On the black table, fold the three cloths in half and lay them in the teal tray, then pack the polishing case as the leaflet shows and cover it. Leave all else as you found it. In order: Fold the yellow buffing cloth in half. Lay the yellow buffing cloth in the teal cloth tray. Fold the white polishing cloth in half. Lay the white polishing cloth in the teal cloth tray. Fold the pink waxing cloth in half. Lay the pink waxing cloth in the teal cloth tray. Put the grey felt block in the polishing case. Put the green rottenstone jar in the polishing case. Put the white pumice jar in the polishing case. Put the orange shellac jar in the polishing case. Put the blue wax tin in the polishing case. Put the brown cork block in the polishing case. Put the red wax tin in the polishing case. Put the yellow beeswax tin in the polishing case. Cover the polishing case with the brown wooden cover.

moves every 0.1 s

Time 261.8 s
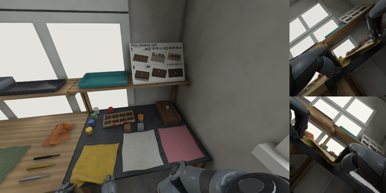C532 R450673316473564572478423560000t516538624i524552625m506553626r487547621e539616297 L408673309500564577500577436000t517461624i524450625m506451626r487453621e433622183 E475532

R500497500499500499500 L500499499
R501495499e501496506 L500496498498500500500
R501493499498500499500 L499494498
R501492499 L499493498498500500500
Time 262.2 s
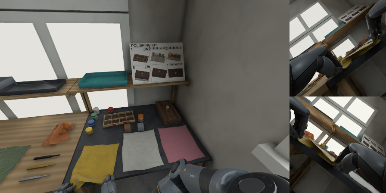C532 R450671315474566571477424561000t516538624i524552625m506553626r487547621e539615298 L408671308500565576500576435000t517460624i524450625m506451625r487453621e433621182 E475532

R501491499498500499500 L500491499497499500500
R502490499498500499500 L500490499497499500500
R502490499497500500500 L500490498498500500500
R502490499497500499500 L500490498498500500500
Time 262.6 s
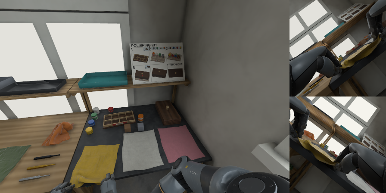C532 R451667315475568569477427564000t516538624i524552625m506553626r487547621e542614301 L407668307500568573500573432000t517460624i524450625m506451625r487453621e431620179 E475532

R501490498498500499500 L499490498497500500500
R501490498498500499500 L499490498497500500500
R502490499497500499500 L500490498497500500500
R502490499 L500491498497500500500
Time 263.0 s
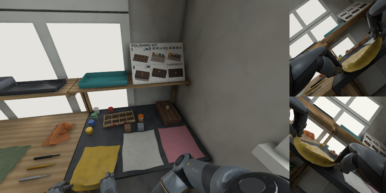C532 R452663314476572566475430567000t516538624i524552625m506553626r487547621e544613303 L407663306500571570500570429000t517460624i524450625m506451626r487453621e429617176 E475532

R501491499498500499500 L500491499498500500500
R501492499498500499500 L499492499498500500500
R501493499498500499500t505530487 L499493499498500500500
R501495499 L500494499
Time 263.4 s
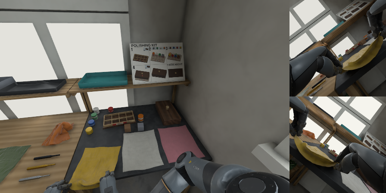C532 R452660314477574563474432569000t516538624i524552625m506553626r487547621e546612304 L407660305500574567500567426000t517460624i524450625m506451626r487453621e426615174 E475532

R501497499499501500500 L500496499499500500500
Re498498502
R500500500500500500500
hold
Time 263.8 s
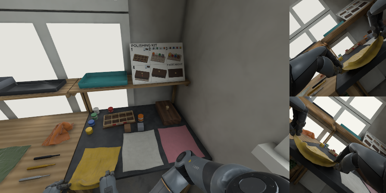C532 R453659313477574563475433570000t516538624i524552625m506553626r487547621e545611305 L407659305500574567500567426000t517460624i524450625m506451626r487453621e426615174 E475532

hold
hold
R500498499499500500500 L501498499
R501496498 L501495498499500500500
R502495498498500499500 L500494497498500500500
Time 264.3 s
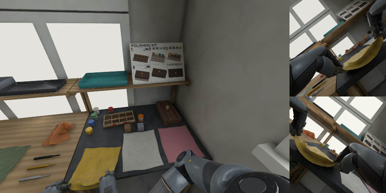C532 R453658313477575562474434570000t516538624i524552625m506553626r487547621e546611305 L407658305500575566500566425000t517460624i524450625m506451626r487453621e425614173 E475532

R502495498498500499500 L500493496498500500500
R501495497498500499500 L501493496498500500500
R501494497498500499500 L501492496498500500500
R502494497498500499500 L501491496497500500500
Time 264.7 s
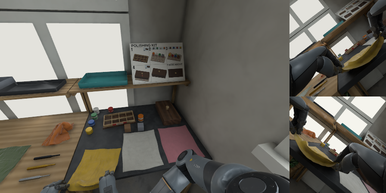C532 R453656312479577560473436572000t516538624i524552625m506553626r487547621e547611306 L407655303500577564500564423000t517460624i524449625m506451626r487453621e423612170 E475532

R502493497498500500500 L500491496497500500500
R502493497498500500500 L500491495498500500500
R502493496497500499500 L500491494498500500500
R502493496497500499500 L501490495497500500500
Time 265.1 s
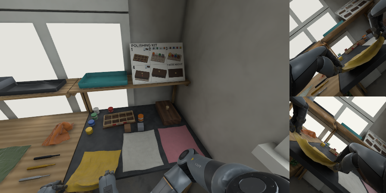C532 R454653310479579557473439575000t516539624i524552625m506553626r487547621e548610306 L408652301500579561500561421000t517460624i524449625m506451626r487453621e420608168 E475532

R502493496497500499500 L501489495497500500500
R502493497498500499500 L501490495497500500500
R502493497498500499500 L500490495497500500500
R502493497497500499500 L500490495497500500500
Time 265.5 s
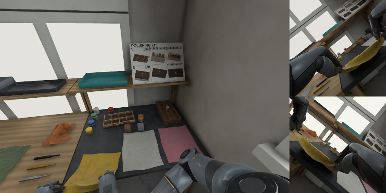C532 R455650309480582554472442577000t516539624i524552625m506553626r487547621e549610306 L408647298500582557500557418000t517460623i524449625m506451626r487453621e416604165 E475532

R503493497497500499500 L501490495498500500500
R503493496498500499500 L501491495498500500500
R502494496498500499500e500498503 L501491496497500501500
R501494497498500499500 L500491496497500501500
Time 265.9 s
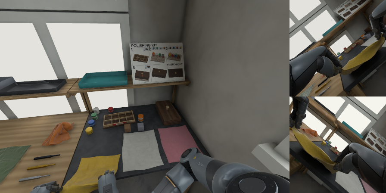C532 R456648307481584551471446579000t516539624i524552625m506553626r487547621e550609307 L408643296500584554500554416000t517460623i524449625m506451626r487453621e412599163 E475532

R501494498498500499500 L500492496498500500500
R502494498498500499500 L501493496498500500500
R502495497498500500500 L501493496498500500500
R502496498498500500500 L500493497498500500500
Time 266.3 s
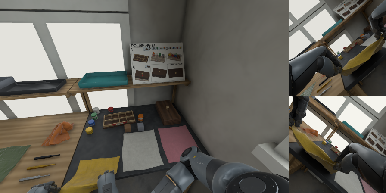C532 R457645306482586548470449580000t516539624i524552625m506553626r487547621e551609307 L409640294500586552500552414000t517460623i524449625m506451626r487453621e409595162 E475532

R501497499 L500494497
R501498499499500499500 L500497499499500500500
hold
L500500500
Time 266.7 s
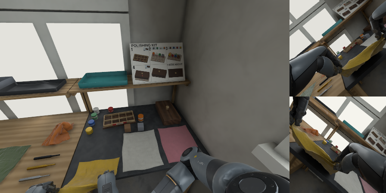C532 R457644305483587547470450581000t516539624i524552625m506553626r487547621e551609307 L409638294500586550500550414000t517460623i524449625m506451626r487453621e408593162 E475532

hold
hold
hold
L499500499
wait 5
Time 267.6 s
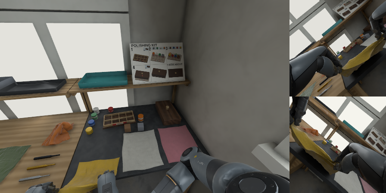C532 R457645305483587547470450581000t516539624i524552625m506553626r487547621e551609307 L408639293500587550500550413000t517460623i524449625m506451626r487453621e408593161 E475532

R501498499 L501496498499500500500
R502496497499501500500 L503493495
R502495496498501500500 L504492494498500500500
R502496496498500500500 L503492495
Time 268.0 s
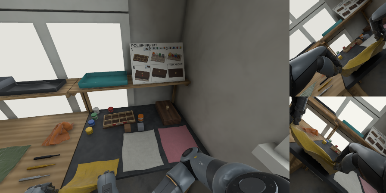C532 R458643304483587546470451582000t516539624i524552625m506553626r487547621e551609307 L409636292500587549500549413000t517460623i524449625m506451626r487453621e407590160 E475532

R502497498498500499500 L502495497498500500500
R502499500 L502498499498500500500
R501502501498500499500 L501500501498500500500
R501504502 L501503503498500500500
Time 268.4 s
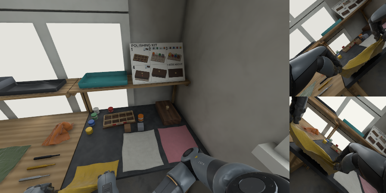C532 R458643304484589543470454583000t516539624i524552625m506553626r487547621e552609307 L410635291500589546500546411000t517460623i524449625m506451626r487453621e405588160 E475532

R501506503499500500500 L501506505
R501508504499500500500 L500508506499500500500
R500510505498500500500 L499510507498500500500
R500511506e501498502 L499512509
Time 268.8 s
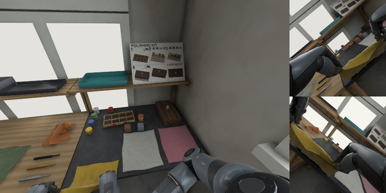C532 R459646305485590542470456584000t516539624i524552625m506553626r487547621e553609307 L410639294500590544500544410000t517460623i524449625m506451626r487453621e404590163 E475532

R500512507499500499500 L499513510499500501500
R500513508499500499500 L498514511498500501500
R500512507498500499500 L498514511498500500500
R500511507498500499500 L499512511498500500500
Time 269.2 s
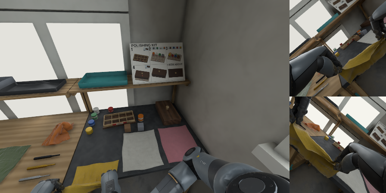C532 R458652308486591540469458585000t516539624i524552625m506553626r487547621e554609307 L410645298500591542500542409000t517459623i524449625m506451626r487453621e402595169 E475532

R499509508498500499500 L499510511498500500500
R499507508497500499500 L499509511497500500500
R499506508497500499500 L499508511497500500500
R500505509496500499500 L498507512496499500500e489500516
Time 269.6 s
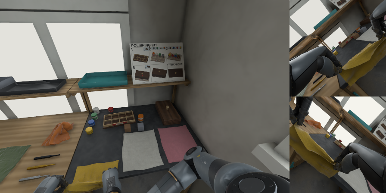C532 R458655312487592536469461587000t516539624i524552625m506553626r487547621e555608308 L409649303500592538500538408000t517460623i524449625m506451626r487453621e400597175 E475532

R499505509496500499500 L498507512496499500500
R499504510496500499500 L498506513496500500500
R499504510496500499500e501494505 L499506513496500500500
R499504510496500499500e501494506 L498506513495500500500
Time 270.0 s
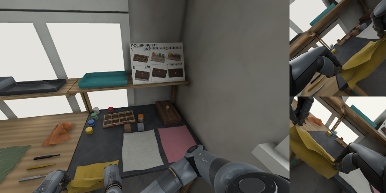C532 R458657316489595531468467589000t516539624i524552625m506553626r487547621e556607309 L409652308500595533501533405000t517460623i524449625m506451626r487453621e395597183 E475532

R499504510496500498500 L498506513495500500500
R499504509495500498500 L498506513495500500500
R498504509495500499500 L499506512496500500500
R499504508496500499500m500489494 L498505511496500500500
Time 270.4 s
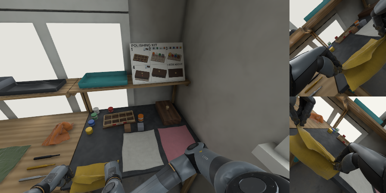C532 R457659319491597524467474591000t516539624i524552625m506553626r487547621e556605310 L408655313500597526500526403000t517460623i524449625m506451626r487453621e392597191 E475532

R499504508496500499500 L498505511496500500500
R500504508496500498500 L498506511496500500500
R499504508497500498500 L499506510496500500500
R499504508497500499500 L499506510496500501500
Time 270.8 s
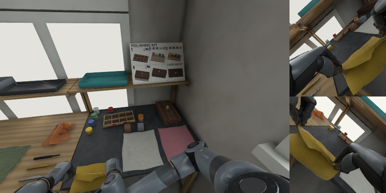C532 R456661323493598519467480592000t516539624i524552625m506553626r487547621e556605311 L407658318500598520500520402000t517459623i524449625m506451626r487453621e390597198 E475532

R499504506496500499500 L499505509496500501500
R500503506496500499500 L498505509496500500500
R500503506497500499500 L498505508496500500500
R500503506497500499500 L498505508497500500500
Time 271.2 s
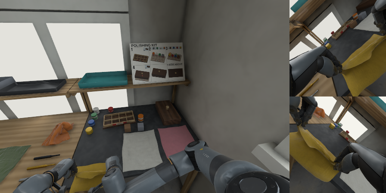C532 R456663325495599514467485593000t516539624i524552625m506553626r487547621e556604312 L407660321500599514500514401000t517459623i524449625m506451626r487453621e389597205 E475532

R499503505497500499500 L499504507497500500500
R500502504498500499500 L499503506497500500500
R500501502
R500500501499500500500 L500500501
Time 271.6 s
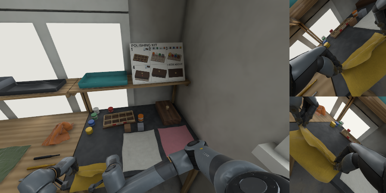C532 R456664327496599510466489594000t516539624i524552625m506553626r487547621e555604312 L406662324500599510500510401000t517459623i524449625m506451626r487453621e389597208 E475532

hold
hold
hold
R500501502498500499500 L499502502498500500500
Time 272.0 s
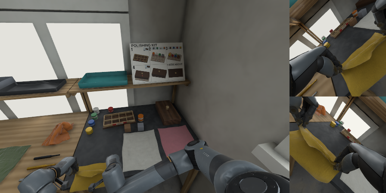C532 R456664327496599509466490594000t516539624i524552625m506553626r487547621e555604312 L406662324500599510500510401000t517459623i524449625m506451626r487453621e389597209 E475532

R500502504495500498500 L499504504495500500500
R499503506493499497500e497494506 L499504506492500500500
R499504507492499497500 L499504507491500500500
R499504507492500497500 L499505507491500500500
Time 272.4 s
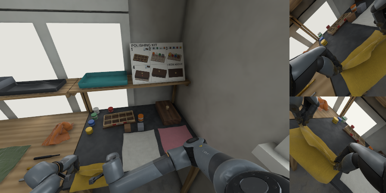C532 R455665329500600499466501594000t516539624i524552625m506553626r487547621e554602314 L406664326500600499500499400000t517459623i524449625m506451626r487453621e388596215 E475532

R499504506491500497500 L499505507491500500500
R499504507490500496500 L499505507490500500500
R499504508490500496500 L499506508489500500500
R499504508491500497500 L499506508489500501500
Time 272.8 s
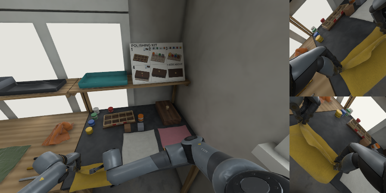C532 R455667332506599484466517593000t516539624i524552625m506553626r487547621e552600316 L406667329500599483500483401000t517459623i524449625m506451626r487453621e388594225 E475532

R498504507491499497500 L499506508490500501500e503494525
R499504507491499497500 L499506507491500500500e504495523
R499504506492500497500 L498505506492500500500
R499504505493500497500 L499505505492500500500m500510494
